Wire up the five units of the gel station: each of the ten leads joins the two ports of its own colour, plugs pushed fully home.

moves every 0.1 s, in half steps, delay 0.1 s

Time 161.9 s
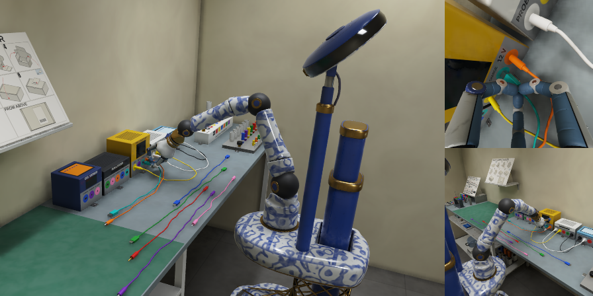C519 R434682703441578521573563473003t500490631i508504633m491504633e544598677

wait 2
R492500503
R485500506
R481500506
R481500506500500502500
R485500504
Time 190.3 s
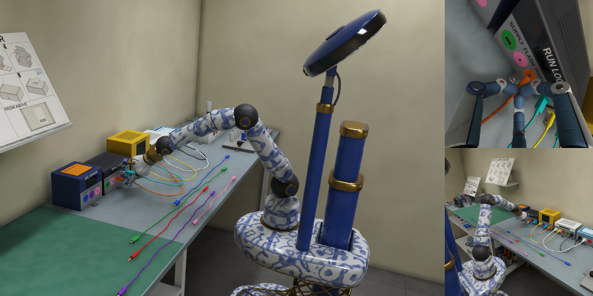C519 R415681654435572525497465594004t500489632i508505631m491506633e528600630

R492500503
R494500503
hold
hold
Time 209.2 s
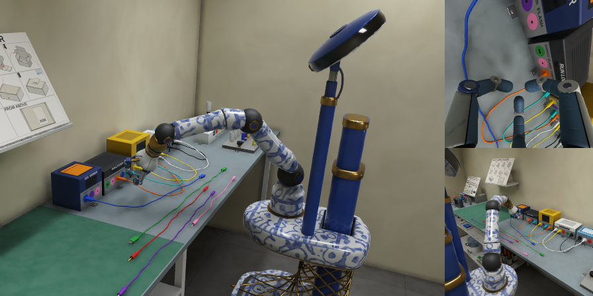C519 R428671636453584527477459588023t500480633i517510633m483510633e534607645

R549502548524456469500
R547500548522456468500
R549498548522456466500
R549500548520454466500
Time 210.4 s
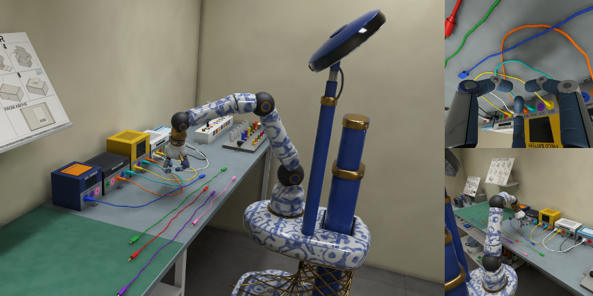C519 R462672668489593534401490496023t500480633i517510633m483510633e546594663

R549500548506454464500
R549500548504454464500
R548502550502452464500
R545504548500452464500
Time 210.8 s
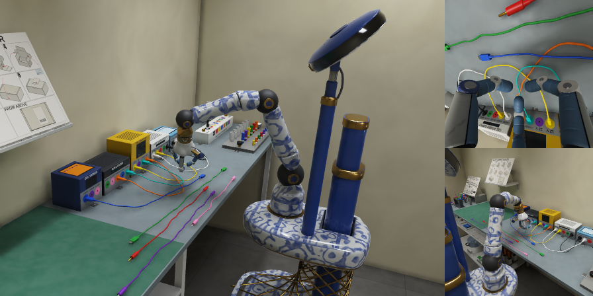C519 R472672677500593536407513465023t500480633i517510633m483510633e550592667

R545510546500454464500
R543524543498454464500
R540532539496456465500
R529540530497466471500
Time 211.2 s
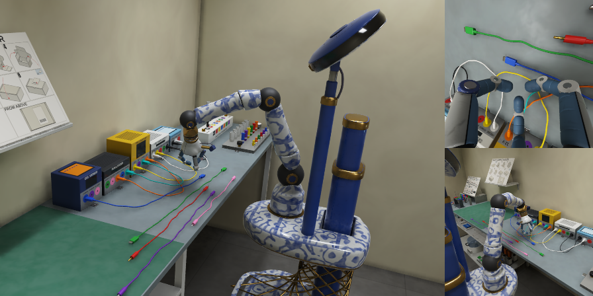C519 R484675689513592538437537432023t500480633i517510633m483510633e552591671

R518542518498476482500
R509534509499488490500
R504524502
R500514500
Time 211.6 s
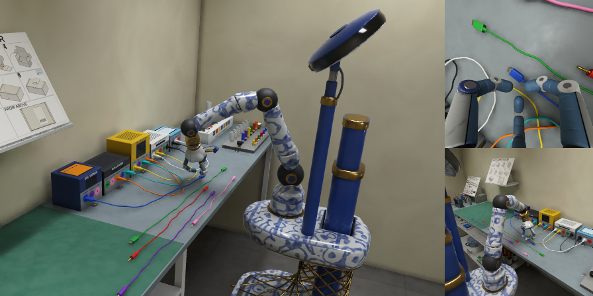C519 R488683694520590539458544420023t500480633i517510633m483510633e549592672

R500506500
hold
hold
hold
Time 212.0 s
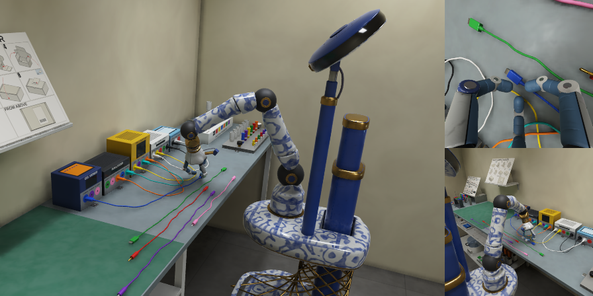C519 R489685694521590539458544421023t500480633i517510633m483510633e549593672

R504508502
R505516507
R505520507498502500500
R503522504
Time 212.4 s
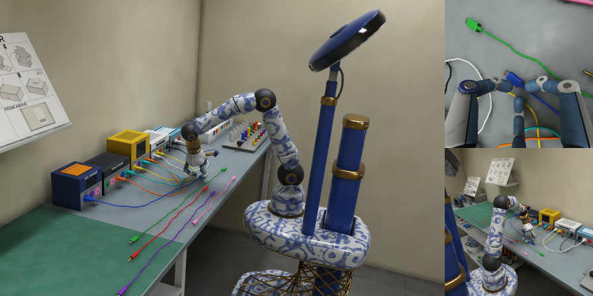C519 R489687695520590539458544421023t500480633i517510633m483510633e548593672

R502516502
R502510500
R502506500
hold
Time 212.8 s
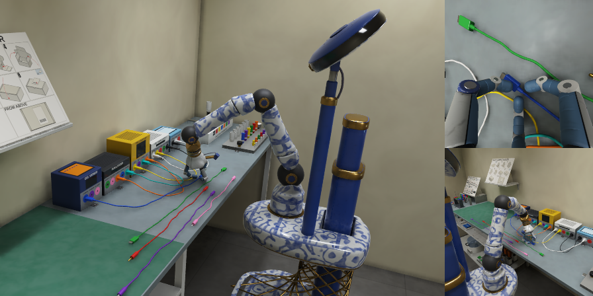C519 R490691695521590538457543421023t500480633i516509632m482509632e547593673

Ri501501500
Rt500506500i496498500m504498500
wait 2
Rt500504500i496498500m504499500
Rt500504500i496498500m504499500
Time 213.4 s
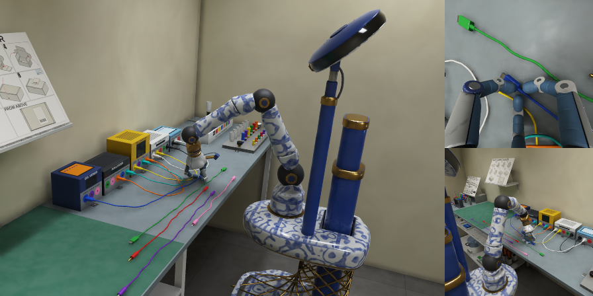C519 R490691695520590538457543421014t500486632i513507632m485507632e547593673

Ri496498500m504499500
R500504500t500503500m504498500
Rt500499500i498499499m501500499
Rt500502499i497498497m503499498
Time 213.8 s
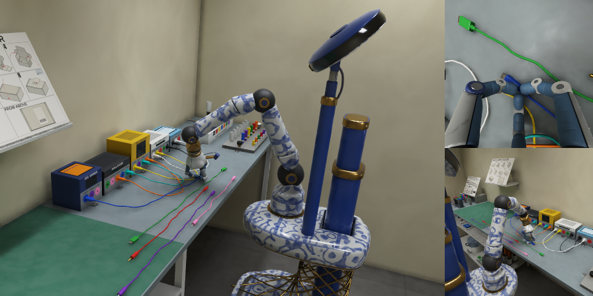C519 R490691695521590538457543421007t500488631i509505632m490506632e547593673

hold
R500500500t500502500i497498498
R500494500
R500488500
R500482500
R500480500
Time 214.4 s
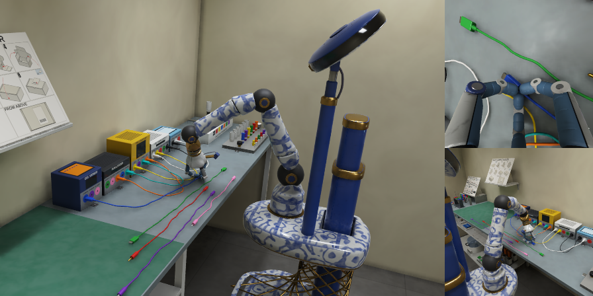C519 R490690695521590538457543421005t500490631i509505632m490506632e548593673

R500478500i497499498m503499499
R500478500
R500480500
R500484500t500501500
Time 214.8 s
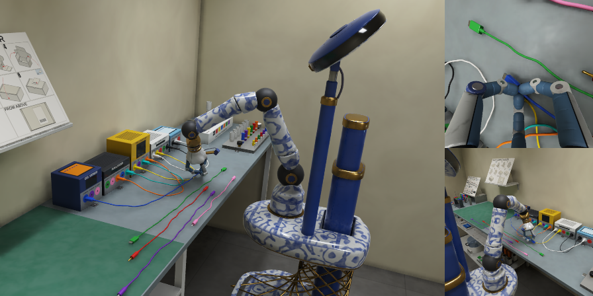C519 R490685695521590538457543421004t500490631i509504632m491505632e550592673

hold
hold
Ri496499498
hold
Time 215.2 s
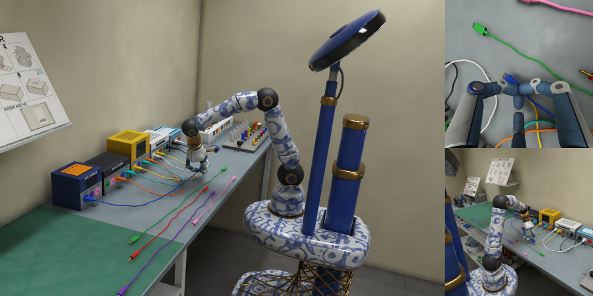C519 R490683695521590538457543421003t500491631i509504632m491505632e550592673

hold
R500482500498488502500m503499498
R494466497494476503500
R476460485491466505500
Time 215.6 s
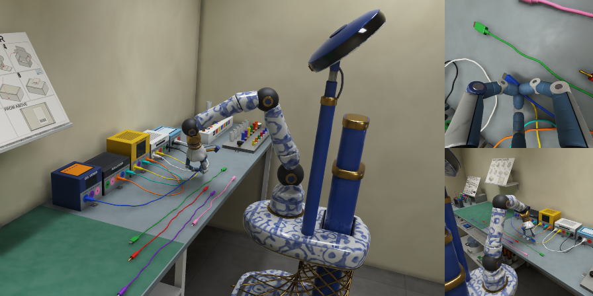C519 R489681695519590538460543419003t500491631i508504632m490505632e552591673

R455464474491456505500
R442474467491450507500
R436484464493450509500
R434492462497450510500
